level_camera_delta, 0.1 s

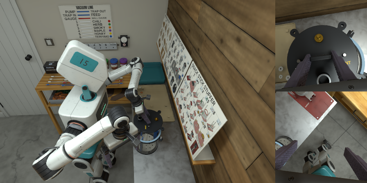R -67 703 377, 0 100 0, -81 0 -58, 128. L 65 898 751, 42 91 2, 4 1 -100, 56. Base. Camera 1997, 0 66 75, 100 1 0

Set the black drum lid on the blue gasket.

R500500501 L499498494499500500490 B500500500
